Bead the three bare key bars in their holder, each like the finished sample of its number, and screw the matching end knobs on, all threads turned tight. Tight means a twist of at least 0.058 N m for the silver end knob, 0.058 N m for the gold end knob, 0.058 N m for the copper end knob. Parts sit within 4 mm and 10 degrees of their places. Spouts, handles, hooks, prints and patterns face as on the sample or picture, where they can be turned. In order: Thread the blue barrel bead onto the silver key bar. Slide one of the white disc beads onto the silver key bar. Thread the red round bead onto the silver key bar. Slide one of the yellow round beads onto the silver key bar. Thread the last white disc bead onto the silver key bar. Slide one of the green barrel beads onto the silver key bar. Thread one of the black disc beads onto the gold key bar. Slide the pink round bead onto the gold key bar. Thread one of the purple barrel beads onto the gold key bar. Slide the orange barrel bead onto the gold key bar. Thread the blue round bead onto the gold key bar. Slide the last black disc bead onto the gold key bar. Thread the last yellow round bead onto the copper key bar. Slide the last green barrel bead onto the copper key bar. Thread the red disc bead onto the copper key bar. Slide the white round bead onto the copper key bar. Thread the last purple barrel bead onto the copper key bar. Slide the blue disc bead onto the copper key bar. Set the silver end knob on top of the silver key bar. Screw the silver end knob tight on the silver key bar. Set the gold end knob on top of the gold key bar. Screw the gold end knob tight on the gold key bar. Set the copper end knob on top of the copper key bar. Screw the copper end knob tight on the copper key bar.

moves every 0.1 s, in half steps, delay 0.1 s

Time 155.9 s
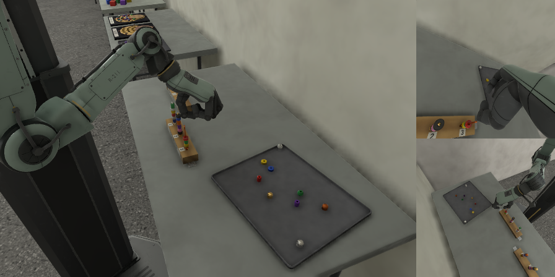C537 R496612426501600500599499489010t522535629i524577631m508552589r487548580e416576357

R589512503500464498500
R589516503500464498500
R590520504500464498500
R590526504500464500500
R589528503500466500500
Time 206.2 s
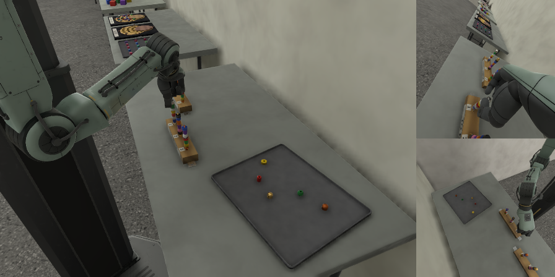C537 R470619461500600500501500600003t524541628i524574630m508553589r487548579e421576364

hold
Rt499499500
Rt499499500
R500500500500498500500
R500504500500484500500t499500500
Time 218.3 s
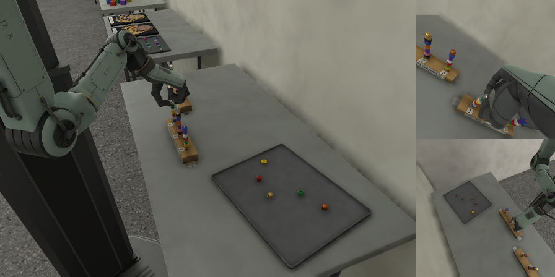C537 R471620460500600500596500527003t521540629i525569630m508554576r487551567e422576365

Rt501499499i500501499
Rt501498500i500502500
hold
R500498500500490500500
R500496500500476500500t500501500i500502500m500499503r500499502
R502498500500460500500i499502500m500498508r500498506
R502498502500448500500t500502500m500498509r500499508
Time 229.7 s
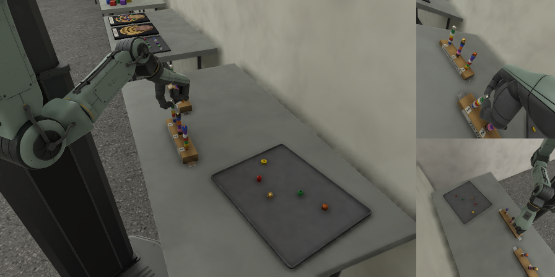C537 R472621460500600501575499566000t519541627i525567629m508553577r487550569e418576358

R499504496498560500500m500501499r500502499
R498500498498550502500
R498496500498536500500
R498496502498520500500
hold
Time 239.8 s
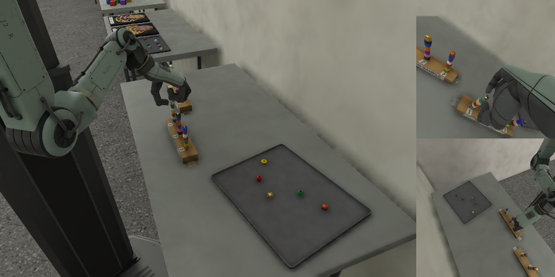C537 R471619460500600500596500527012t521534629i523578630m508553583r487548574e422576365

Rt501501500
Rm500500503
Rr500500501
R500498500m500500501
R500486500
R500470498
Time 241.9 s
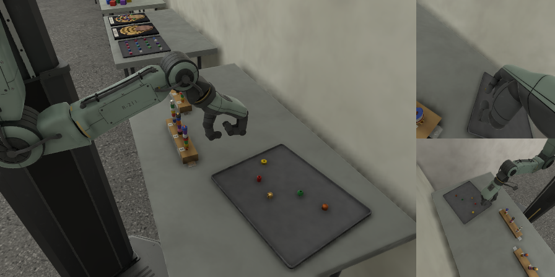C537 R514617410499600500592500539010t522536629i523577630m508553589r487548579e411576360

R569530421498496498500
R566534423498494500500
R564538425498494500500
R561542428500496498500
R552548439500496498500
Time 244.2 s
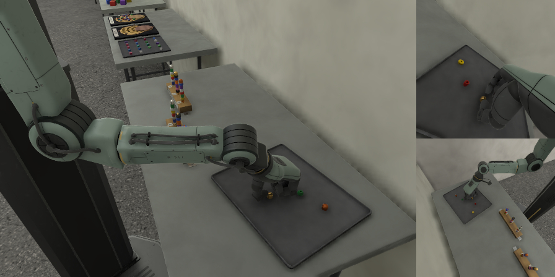C537 R543642378499600500589500546008t522537629i524575631m508553589r487548579e433576364

R498512500t500502500i501495500
Ri501495500
Rt500498500i500499500
Rt500500499i500499499m500500499r500501499
Rt501503498i500498498m500500496r500500496
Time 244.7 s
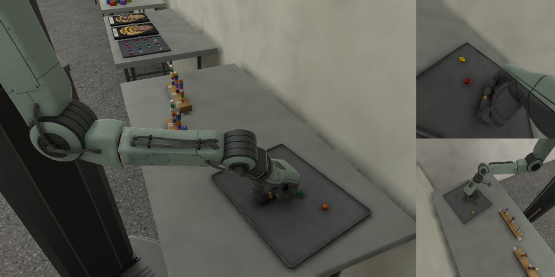C537 R543645378500600500589500546003t522539629i525570631m508553589r487548579e433576364

hold
Rt500504499i500497499m500500496r500500496
Rm500500496r500500497
Rt500503499m500500496r500500497
R502496500i501497499m500500496r500501497
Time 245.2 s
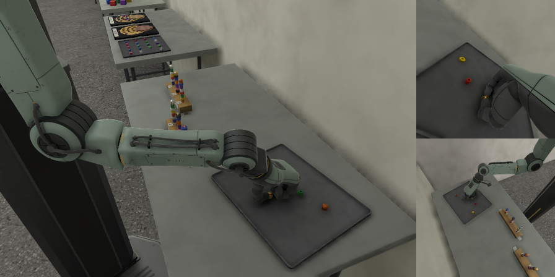C537 R543645378500600500589500546001t522540628i524569630m508553584r487548574e433576364

R500482500t501503499i501496499m500500496r500501497
R498464502500498498500
R488446510500496500500t501504499m500501498r500501498
R476434523500492500500
R459432540500486500500
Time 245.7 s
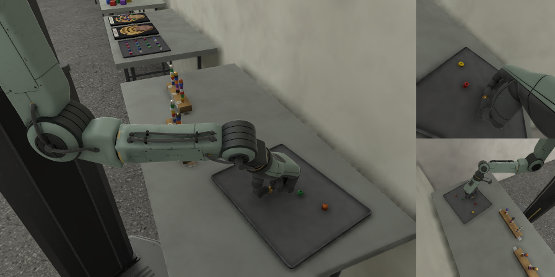C537 R542638379500600500588500547001t522540628i525569631m508553578r487550570e432576364

R445436554500480502500
R438444563500476502500
R435454567500476500500
R431462570502474502500
R428466572502474502500
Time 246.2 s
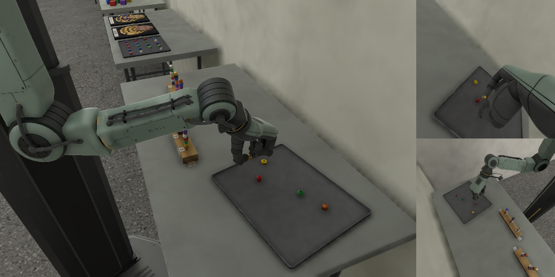C537 R527621394501600499578500562002t522540629i525569631m508554578r487550569e421576365

R428470574502474502500
R426476574502474502500
R426480574502472502500
R426482574502472502500
R426484576502472502500
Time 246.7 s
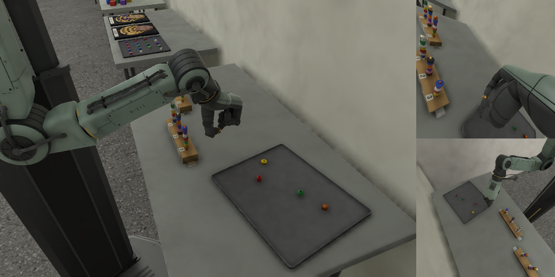C537 R508613414501600499561500580002t522540629i525569631m508554578r487550569e413576362

R424490575502472502500
R424494575502472502500
R426498576502474502500
R433506569502476500500
R443516558502478500500
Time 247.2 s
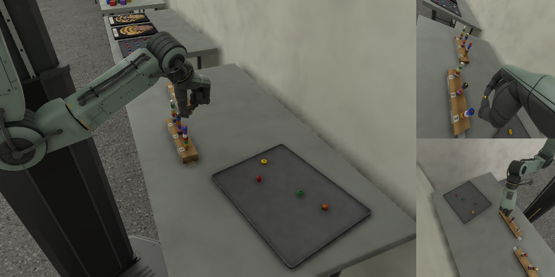C537 R487610434501600499539501592002t522540629i525569631m508554578r487550569e412576358

R459522540504484503500
R476524523504492503500
R490516511
hold
hold
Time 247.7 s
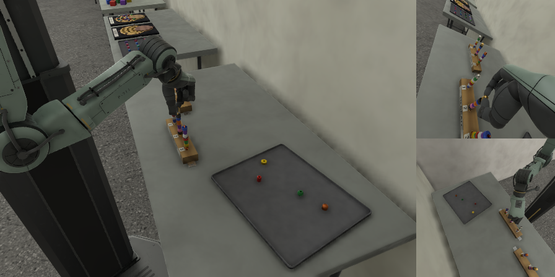C537 R478615443500600500528500596002t522540629i525569631m508554578r487550569e412576356

hold
R500506498
R500510498
R500510500
R500508500
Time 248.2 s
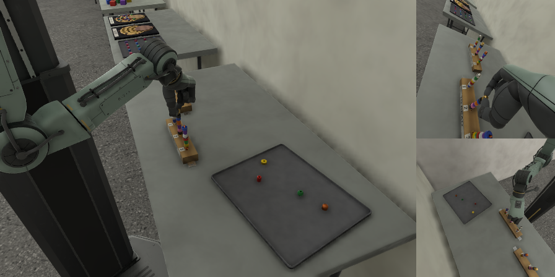C537 R478616443500600500528500596002t522540629i525569631m508554578r487550569e412576356

R500508500
R500506500
hold
hold
R500502500498520500500t501505498i501495497m500500499r500501499
R500502498500542500500t501506498i501494497
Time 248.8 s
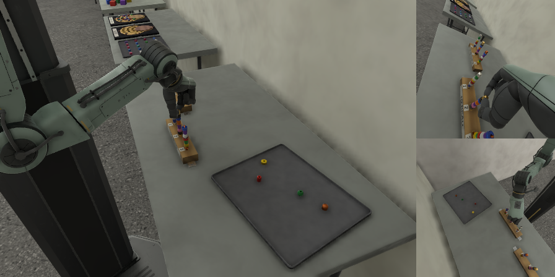C537 R478618443500600500528500596002t522540629i525568631m508554578r487550569e412575356

R500502498500552500500m500500499
R498502498500554500500m500500499r500501499
R498502498500554500500
R500502498498552500500
R498502498498552498500
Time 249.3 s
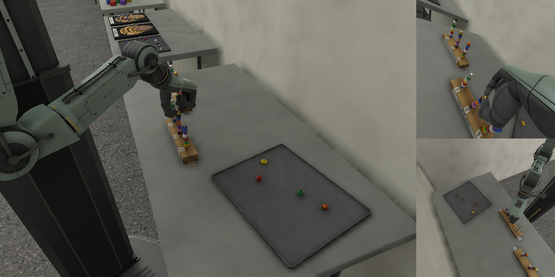C537 R478618443499600500567500574001t522541629i525568630m508554576r487552568e410575350

R498502498500554498500
R498502498500556500500
R498502498500558500500
R498502500498560500500
R498500500498552500500t501503499i500496498
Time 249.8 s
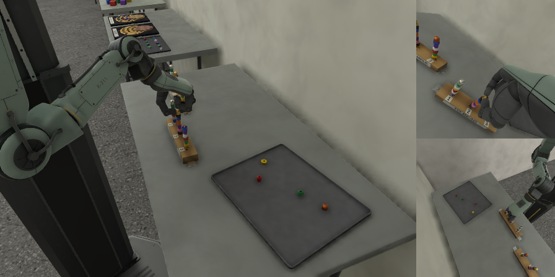C537 R478618442500600501595500531001t522541629i525568630m508554576r487552568e415575351

R498500500498528500500t500501500i500499500
Rt500499500i500501500
R500502498500502500500
Rt500499500i500501500
R500500500t500499500i500501500
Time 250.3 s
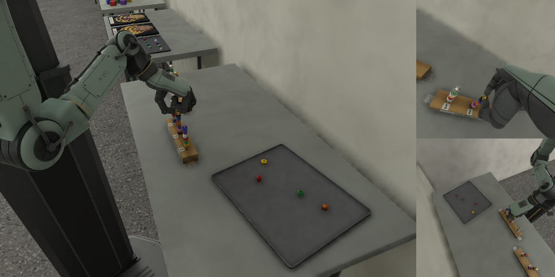C537 R478618442500600500600500508003t522540629i525570631m508554576r487552568e418576356

Rt500497500i500503500
hold
Ri500502500m500500501r500499501
Rt500501500i499502500m500499506r500498505
R499500504t500502500m500498509r500499506
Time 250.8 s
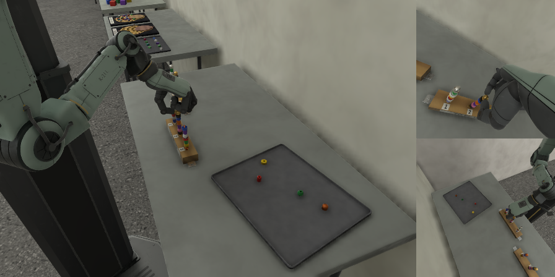C537 R478618442500600500600500507008t522537629i525573631m508554577r487551568e418576356

R496502514m500499509r500499506
R489502519500498500500m500500507r500499506
R480500511500496500500m500500503r500498505
R480500499500494500500m500500502r500499504
R494500489500492500500
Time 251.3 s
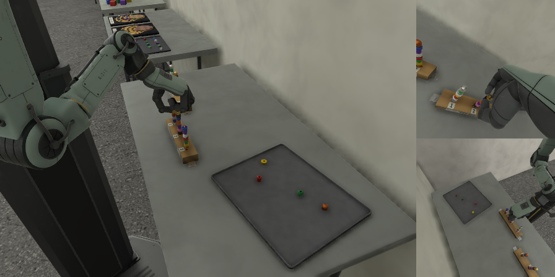C537 R475618445500600500600500509006t522538629i524575631m508552588r487549578e419576357

R505500483500492502500
R508500475500494502500
R503500468500494500500i499498499
R494500471500494500500i500496499
R501502480500494500500
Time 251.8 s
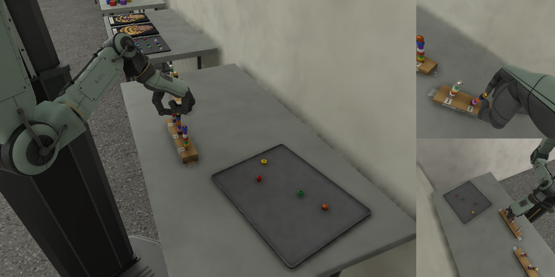C537 R475618441500600500599500516007t522538629i523578632m508552589r487549579e417575352

R528502500500494500500i501494498
R541502512500494500500
R520500515500494498500i500500499
R498500516500492498500i500502501
R491500521500492500500t503503499
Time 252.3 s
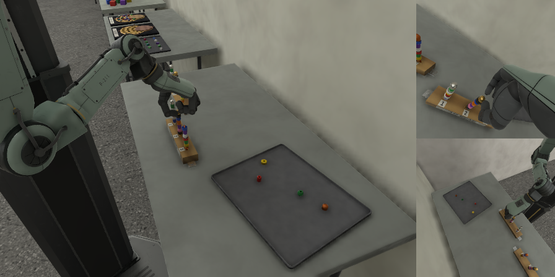C537 R480618441500600500597500522007t519536629i524573630m508552589r487549580e416575353

R494500523500494500500
R502500527500494500500t504504499
R499500520500494500500t504504499
R476500498500494500500t503505499
R462500482500492500500t501503499
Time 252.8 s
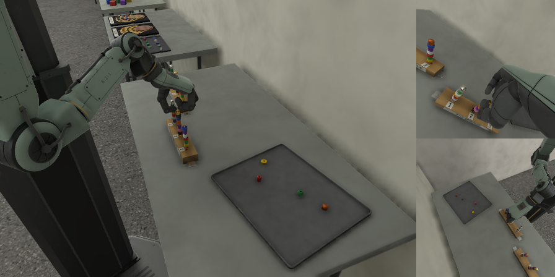C537 R478618446500600500596500529005t524539629i524574631m508552589r487549580e417576355

R481500481500492500500t499500500m500500501
R502500484500494500500t498499500
R511502479500494500500
R508502473500494500500t499499500i499497498
R500500472500494500500i499496498
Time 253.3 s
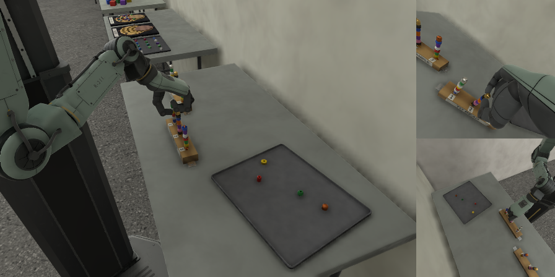C537 R476618442501600500593500536006t523539628i524577632m508552590r487549580e415575349

R505500481500494500500i500495498
R526502504500494500500i501494498
R537502522500494500500
R519500521500494500500i500499500
R496498516500492500500i499502501
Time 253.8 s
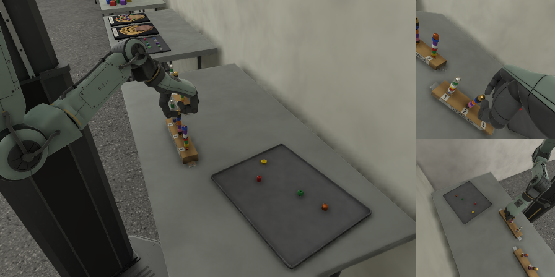C537 R481618441500600499591500541007t521536629i524572630m508552590r487549580e414575350

R487500516502492500500i500502501
R490500523502494500500t504504499
R498500528500494500500
R499500522500494500500
R489500504t502506498
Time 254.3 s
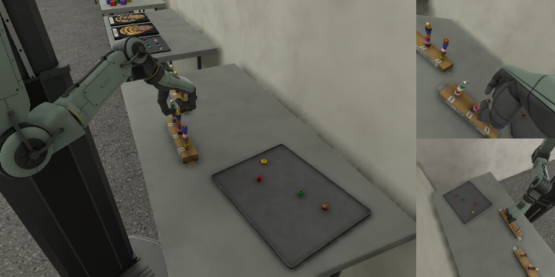C537 R478618446500600500588500547007t523536629i524574631m508552590r487549580e415575352

R481500489500500500500
Rt499500500
Rt498498501
hold
hold
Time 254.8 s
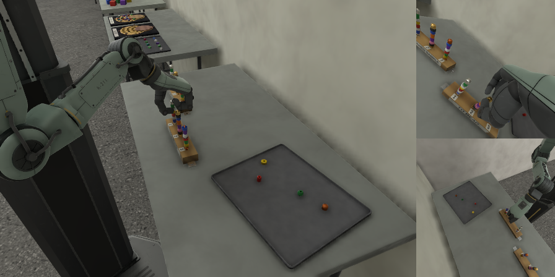C537 R476618445500600500588500548004t523539629i524574631m508552590r487549580e415575350

R500500500
hold
R498500498
R498500498
hold
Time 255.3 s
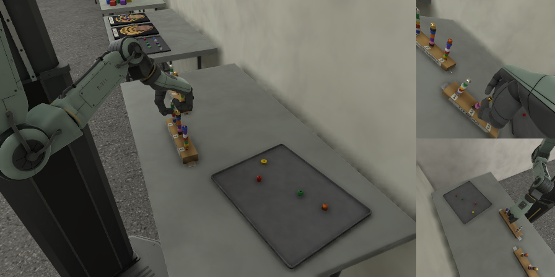C537 R476618445500600500588500548005t522539629i524574631m508552590r487549580e414575350

hold
R489500492500496500500
R480500485500494500500
R492500485500494500500
R510500487500494500500
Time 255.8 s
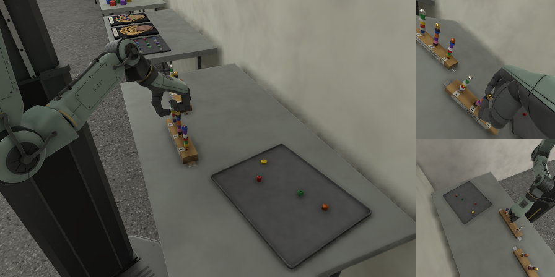C537 R474618443500600500586500550006t522539629i524575631m508552590r487549580e413575348

R517502482500494500500
R516500476498494500500i499499499
R509502469498494500500i499497499
R504502476500494500500i500495498
R518502503500494500500
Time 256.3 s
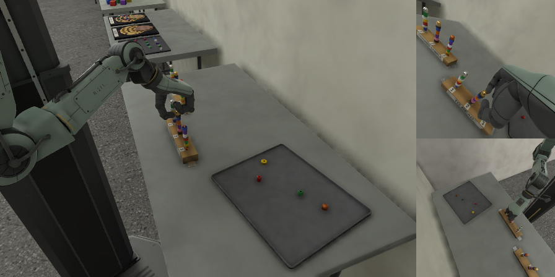C537 R477618439500600500583500556007t522539629i523577631m508552590r487549580e410574346

R535502525500492500500i500495498
R520500527500492500500i500499500
R496500516500494500500i500501501
R484500512500494500500t502502499
R483500516500494500500
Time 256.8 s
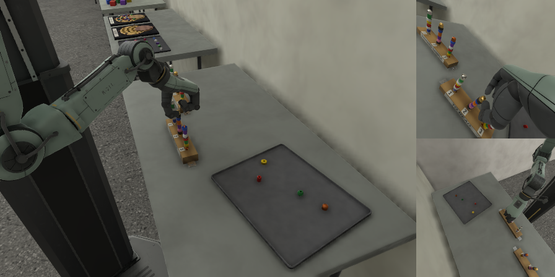C537 R480618443500600499579500561007t520537629i524573631m508552590r487549580e412575350

R490500523500494500500t504503499
R495500521500492500500
R482500497500492500500
R470500471502494500500t501504499
R482500471502494500500t500501500
